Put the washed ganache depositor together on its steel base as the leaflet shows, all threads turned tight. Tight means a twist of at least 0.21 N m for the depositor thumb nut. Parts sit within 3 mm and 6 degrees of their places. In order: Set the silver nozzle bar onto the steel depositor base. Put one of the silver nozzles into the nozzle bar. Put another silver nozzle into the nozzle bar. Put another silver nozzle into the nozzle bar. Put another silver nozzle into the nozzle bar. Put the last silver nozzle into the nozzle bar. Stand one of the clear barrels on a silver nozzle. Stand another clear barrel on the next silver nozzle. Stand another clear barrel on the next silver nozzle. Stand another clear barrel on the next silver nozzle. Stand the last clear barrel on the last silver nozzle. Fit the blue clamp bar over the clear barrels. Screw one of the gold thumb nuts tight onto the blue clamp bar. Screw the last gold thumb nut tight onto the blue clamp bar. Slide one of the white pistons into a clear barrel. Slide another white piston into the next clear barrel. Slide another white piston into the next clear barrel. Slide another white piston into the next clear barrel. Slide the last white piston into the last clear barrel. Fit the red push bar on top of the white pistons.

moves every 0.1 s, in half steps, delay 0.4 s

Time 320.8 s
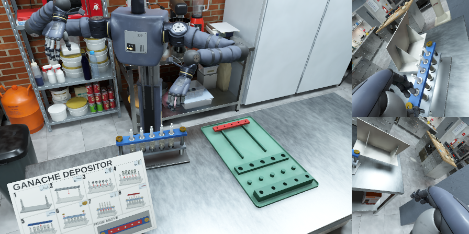C537 R373628540500600500482500402096t515488623i521606624m504606625r487607622l472604602e316620599 L504667491499600494551505586024t515473624i523434625m506434625r490460566l479461560e583631558

R506498504 B500500552
R509494510 L509496510 B500500560
B500500560
B500500553
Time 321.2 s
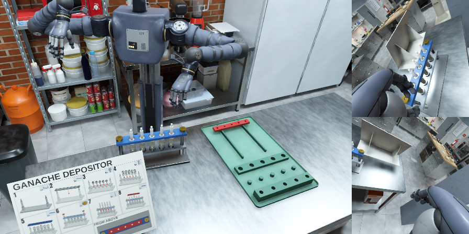C537 R375629541500600500484500401096t515488623i521606624m504606625r487607622l472604602e317620601 L508668495500600495549505587024t515473624i523434625m506434625r490460566l479461560e585631566

B500500540
R494502498 L494500498 B500500522
hold
R496500506 L496498502
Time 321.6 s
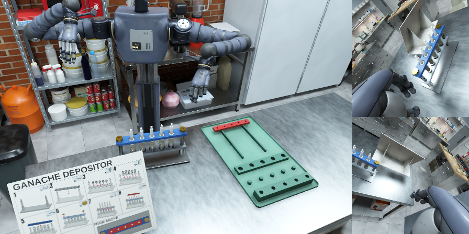C537 R391628529500600500501500400096t515488623i521606624m504606625r487607622l472604602e324620576 L530667507500600495534505594024t515473624i523434625m506434625r490460566l479461560e593631589

hold
hold
hold
hold
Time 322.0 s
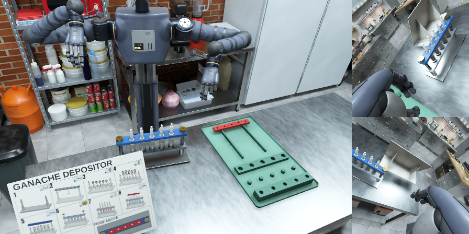C537 R399629523500600500509500400096t515488623i521606624m504606625r487607622l472604602e328620566 L539668512501600495526505596024t515473624i523434625m506434625r490460566l479461560e596631600

L500498502
hold
hold
hold
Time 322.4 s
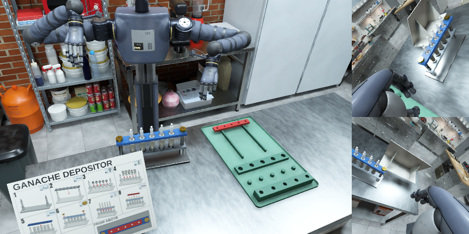C537 R398629524500600500509500400096t515488623i521606624m504606625r487607622l472604602e328620567 L538668512501600495526505596024t515473624i523434625m506434625r490460566l479461560e596631599

L520516505500492500500t500502500i500498500m500498500
L541532512502482500500t500505500i500495500m500495500
L557544519502476502500t500505500
L567552521502472502500t500504500i500496500m500496500
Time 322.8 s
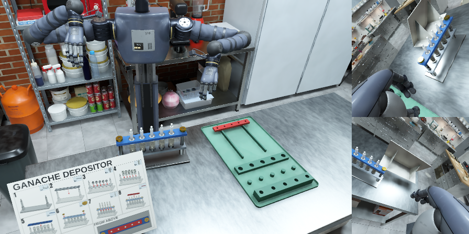C537 R398629524500600500509500400096t515488623i521606624m504606625r487607622l472604602e328620567 L538667512501600495526505596024t515473624i523434625m506434625r490460566l479461560e596631599

L573556522502470502500t500504500i500496500m500496500
L575558522502470500500t500504500i500496500m500496500
L575558522502468500500
L573558520502468500500
